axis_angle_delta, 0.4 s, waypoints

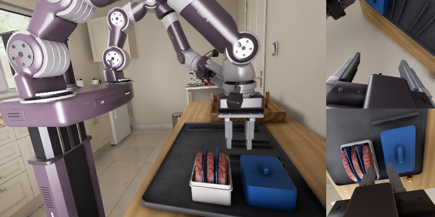R 535 -118 132, 0 6 -100, 100 -4 -1, 34. L 525 147 260, 70 -50 -51, 13 80 -59, 94. Base. Camera 477 -554 330, -28 94 -22, 96 26 -10

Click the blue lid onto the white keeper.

right position: 5.7 0.9 -0.5; rotation: 0.99 -0.14 -0.06 3.3
left position: -0.1 0.0 0.0; rotation: -0.40 0.41 -0.82 0.7
base: 0.0 0.0 0.0
